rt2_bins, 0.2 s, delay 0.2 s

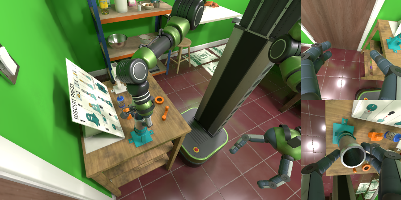R 606 10 174, 3 -22 -97, 14 -97 22, 41, tips 0 -29 145, 12 28 146, -12 29 147. L 438 355 242, 81 -9 -57, -11 -99 0, 82, tips 0 50 146, 12 -49 147, -12 -49 147. Base. Camera 743 302 662, -36 -55 -76, -85 53 1

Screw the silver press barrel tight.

0 129 128 128 129 126 63 203 128 128 128 128 128 128 128 128 128 128 128 128 128 128 128 88 128 128 128 128 128 128 128 128 128 128 128 128
